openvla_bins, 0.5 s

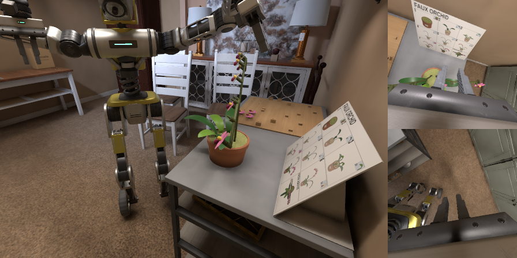R -531 -225 595, 4 94 34, -70 26 -66, 19. L 197 -228 506, 41 89 20, -42 38 -82, 26. Base. Camera 1244, 0 -89 -46

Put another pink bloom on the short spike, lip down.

128 128 128 128 128 128 45 181 114 204 137 125 153 60 128 128 128
